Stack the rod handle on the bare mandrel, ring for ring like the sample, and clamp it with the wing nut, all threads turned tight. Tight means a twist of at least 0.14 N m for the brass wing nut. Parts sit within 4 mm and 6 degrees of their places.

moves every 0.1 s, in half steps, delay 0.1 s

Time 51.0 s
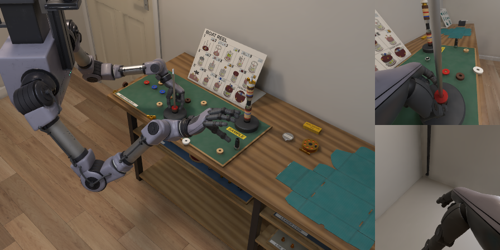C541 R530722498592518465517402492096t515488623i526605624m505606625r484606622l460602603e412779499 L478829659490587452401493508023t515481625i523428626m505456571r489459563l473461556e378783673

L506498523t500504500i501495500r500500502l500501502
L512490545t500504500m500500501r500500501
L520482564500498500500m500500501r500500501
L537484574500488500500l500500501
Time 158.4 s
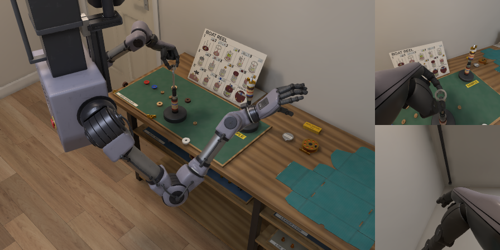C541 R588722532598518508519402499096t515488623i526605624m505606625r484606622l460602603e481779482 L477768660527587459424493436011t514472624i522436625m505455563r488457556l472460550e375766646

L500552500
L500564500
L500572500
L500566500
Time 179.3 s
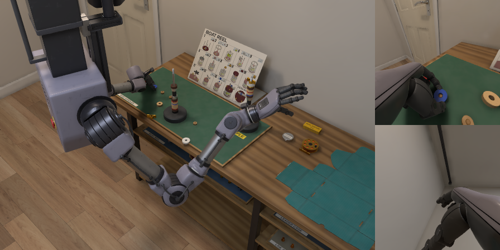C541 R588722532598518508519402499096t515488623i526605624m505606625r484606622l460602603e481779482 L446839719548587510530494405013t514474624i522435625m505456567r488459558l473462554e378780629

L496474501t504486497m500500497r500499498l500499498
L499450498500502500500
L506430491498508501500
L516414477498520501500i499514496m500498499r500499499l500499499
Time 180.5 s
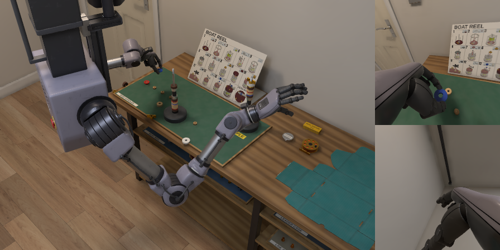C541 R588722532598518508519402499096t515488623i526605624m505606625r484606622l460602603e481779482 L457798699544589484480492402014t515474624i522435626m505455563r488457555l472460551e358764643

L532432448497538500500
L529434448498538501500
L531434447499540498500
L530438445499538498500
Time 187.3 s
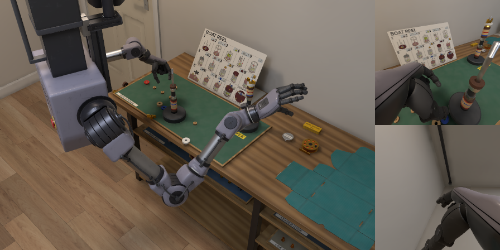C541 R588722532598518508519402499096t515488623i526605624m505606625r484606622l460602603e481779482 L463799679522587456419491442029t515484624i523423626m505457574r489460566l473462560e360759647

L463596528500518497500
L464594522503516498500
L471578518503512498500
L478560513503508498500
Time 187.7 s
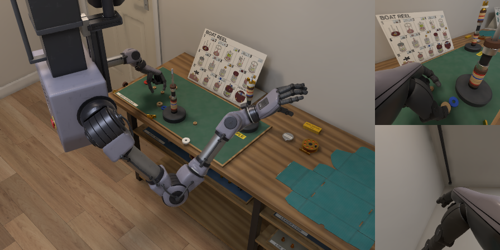C541 R588722532598518508519402499096t515488623i526605624m505606625r484606622l460602603e481779482 L454822686517587453412493454029t515484624i523423626m505457574r489460566l473462560e363764645

L484544509502506499500
L491528504502504499500
L497512502
L498504501
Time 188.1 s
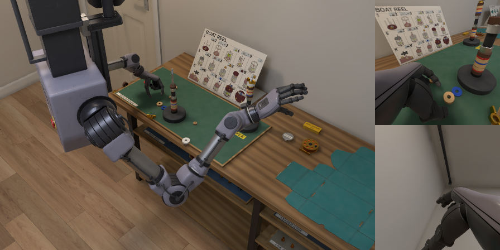C541 R588722532598518508519402499096t515488623i526605624m505606625r484606622l460602603e481779482 L451830687517587453410495457029t515484624i523423626m505457574r489460566l473462560e367766643

hold
hold
L504500495
L509502491
L517510483
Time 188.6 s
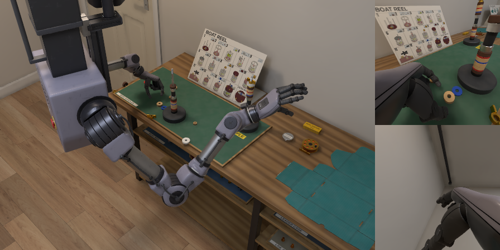C541 R588722532598518508519402499096t515488623i526605624m505606625r484606622l460602603e481779482 L451830687517587454410495457029t515484624i523423626m505457574r489460566l473462560e367767643

L524518478
L520528479
L512532486
L505528494
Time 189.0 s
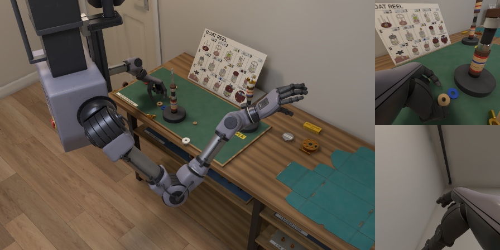C541 R588722532598518508519402499096t515488623i526605624m505606625r484606622l460602603e481779482 L455834683517587453410495457029t515484624i523423626m505457574r489460566l473462560e370770640

L503522498t500498500i500502500
L500516500
L500510500t501493499i500506499m500500499r500500499l500500499
L500506500t500498500i500502500m500499500r500500501
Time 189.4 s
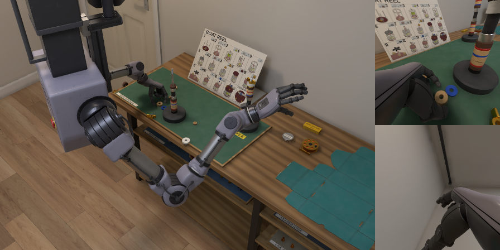C541 R588722532598518508519402499096t515488623i526605624m505606625r484606622l460602603e481779482 L456839682517587453410495457027t515483624i523425626m505457574r489460566l473462560e373773638

Lt500496500i500504500r500499500
Lt500501501i500499501m500500501r500500501
Li500501500l500500501
Lt500497500i500503500
Lt500495500i500505500
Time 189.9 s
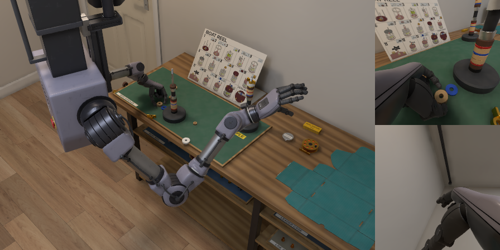C541 R588722532598518508519402499096t515488623i526605624m505606625r484606622l460602603e481779482 L456839682517587454410495457022t515480625i523428626m505457574r489460566l473463559e374773638

Lt500494500i500505500
Lt500495500i500505500
Lt499495500i499505500
Lt500495499i500504499m500500499r500500499l500500499
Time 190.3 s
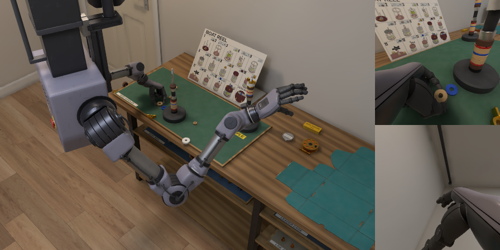C541 R588722532598518508519402499096t515488623i526605624m505606625r484606622l460602603e481779482 L456839682517587454410495457016t516476625i522433626m505457574r489460566l473462560e373773638

Lt500491497i499508497m500500497r500500497l500500498
Lt501486496i499512496l500500497
Lt501489497i499510497m500500497r500500497
Lt501494499i499505499m500500497r500500497l500500498
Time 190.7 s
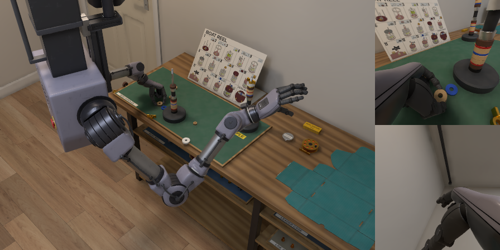C541 R588722532598518508519402499096t515488623i526605624m505606625r484606622l460602603e481779482 L456839682517587453410495457013t515474624i522434625m505457572r489460564l473462558e373773638

Lm500500497r500500497l500500498
Lm500500497r500500497l500500498
Lm500500497r500499498l500500498
hold
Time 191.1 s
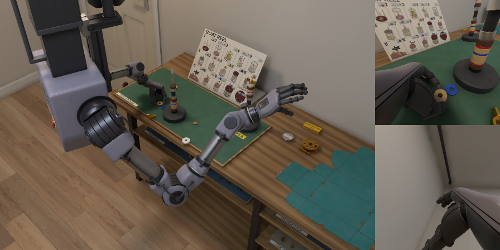C541 R588722532598518508519402499096t515488623i526605624m505606625r484606622l460602603e481779482 L456839682517587454410495457014t515474624i522434626m505456567r489460559l473462555e374773638

L500498500
L498490501m500499499r500499499l500499499
L496478501
L497458500498500501500
L502436499
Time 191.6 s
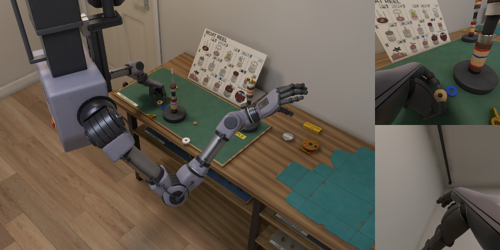C541 R588722532598518508519402499096t515488623i526605624m505606625r484606622l460602603e481779482 L456837682517587454410495457014t515474624i522434626m505456566r488459558l473462553e372772639

L509416496498498501500t502494499i499507498l500499499
L514404492500496503500t502492498i499508497m500500499r500499499
L519398489500494503500t502491498i499510497m500500498l500499499
L522400487497492502500t502489498i499511497r500499498l500499499
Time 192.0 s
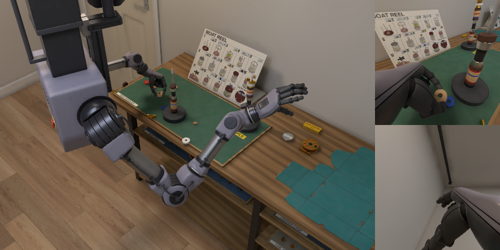C541 R588722532598518508519402499096t515488623i526605624m505606625r484606622l460602603e481779482 L457823682517587453410494456014t515474624i522434626m505456565r488458558l473461553e364766643

L524400486497490502500t502488497i499512496l500499499
L525398483498490501500t502486497i499513496m500500499
L525398480500490500500l500500499
L527400479500488500500
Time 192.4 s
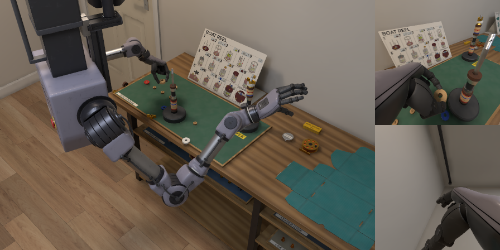C541 R588722532598518508519402499096t515488623i526605624m505606625r484606622l460602603e481779482 L462798678518587454414491450014t515474624i522435625m505456563r488457556l472460551e360757649

L527402479500486500500t503487497
L526404474500486497500
L523414474500488497500
L522426472500490497500
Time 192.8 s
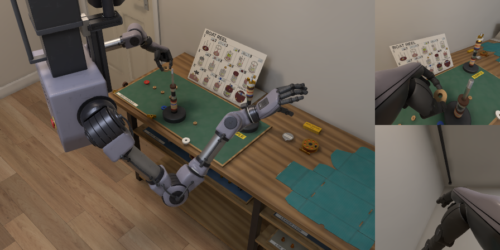C541 R588722532598518508518402499096t515488623i526605624m505606625r484606622l460602603e481779482 L468777674523587457419492441013t515474624i522435625m505456563r488457556l472460551e360749654

L522446472500490497500
L518468473500494497500
L513488476500498497500
L510502483t503489497i499511497
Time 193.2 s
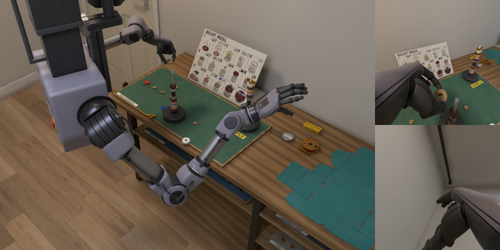C541 R588722532598518508519402499096t515488623i526605624m505606625r484606622l460602603e481779482 L473765668527587459423494436013t515474624i522435625m505456563r488457556l472460551e364751654

Lt503493498i499507498
Lt503495499i500505499l500500501
Lm500500501r500500501
Lt501494499m500500502
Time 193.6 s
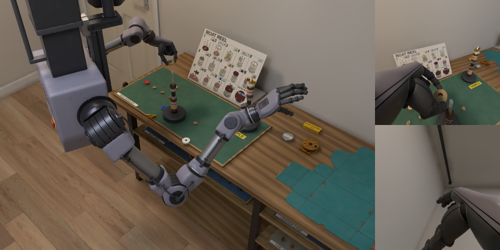C541 R588722532598518508519402499096t515488623i526605624m505606625r484606622l460602603e481779482 L474765666528587459423495436014t516474624i522434625m505456563r488457556l472460551e367755653

L502500499r500501502l500501501
L503502493
L504504485
L505506479
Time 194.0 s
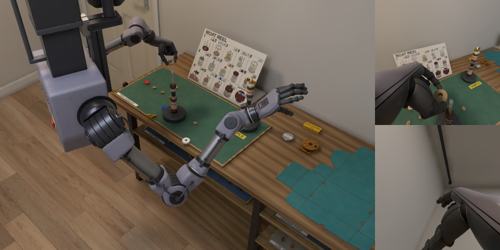C541 R588722532598518508519402499096t515488623i526605624m505606625r484606622l460602603e481779482 L474765666528587459423495436015t516475624i522434625m505456565r488458558l472460552e367756652

L507504475501500502500
L507504478
L505504482
L502504489
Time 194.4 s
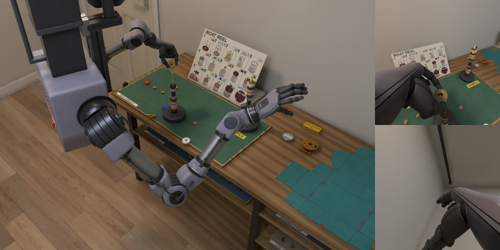C541 R588722532598518508519402499096t515488623i526605624m505606625r484606622l460602603e481779482 L475766661527587460423494436015t516475624i522434625m505456565r488458558l472461552e371762649

L502506496
L500506500
L500506500
L500508500
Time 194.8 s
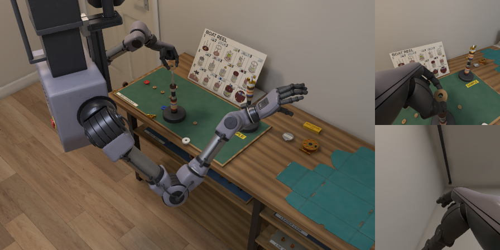C541 R588722532598518508519402499096t515488623i526605624m505606625r484606622l460602603e481779482 L476767659527587460423494436015t516475624i522434625m505456565r488458558l472461552e372764647

L500510500
L500512500
L500514500
L500516500
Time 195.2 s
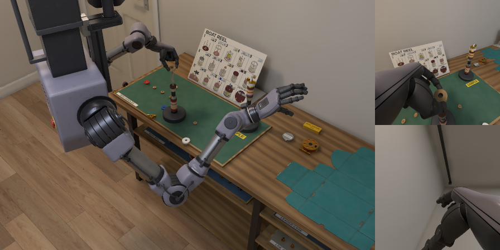C541 R588722532598518508519402499096t515488623i526605624m505606625r484606622l460602603e481779482 L476769659527587460423494436015t516475624i522434625m505456565r488458558l472461552e372765646

L500518500
L500524500
L500532500
L500542500
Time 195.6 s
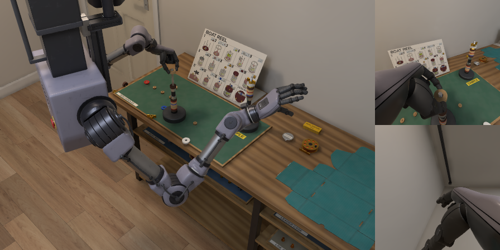C541 R588722532598518508519402499096t515488623i526605624m505606625r484606622l460602603e481779482 L476773659527587460423494436015t516475624i522434625m505456565r488458558l472461552e372767644

L500548500
L500550500
L500546500
L500536500
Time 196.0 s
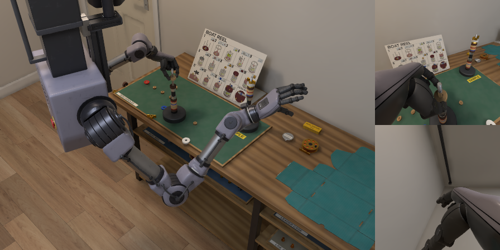C541 R588722532598518508519402499096t515488623i526605624m505606625r484606622l460602603e481779482 L476783659527587460423494436015t516475624i522434625m505456565r488458558l472461552e371772639

L500526500
L500516500
L500510500
L500506500
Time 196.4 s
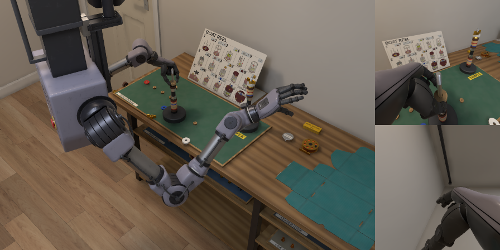C541 R588722532598518508519402499096t515488623i526605624m505606625r484606622l460602603e481779482 L476789659527587460423494436015t516475624i522434625m505456565r488458558l472461552e371775635

L500504500
hold
hold
hold
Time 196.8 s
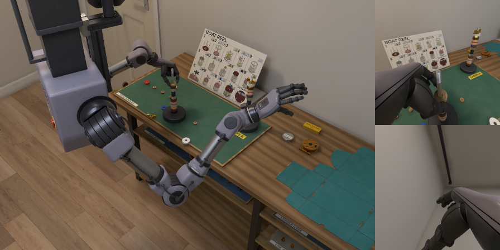C541 R588722532598518508519402499096t515488623i526605624m505606625r484606622l460602603e481779482 L476790659527587460423494436015t516475624i522434625m505456565r488458558l472461552e371775635

Lt500497499i500503499
Lt501500500i500501500
Lt500501500i500499500
hold
Lt500501500i500499500
Lt500501500i500499500
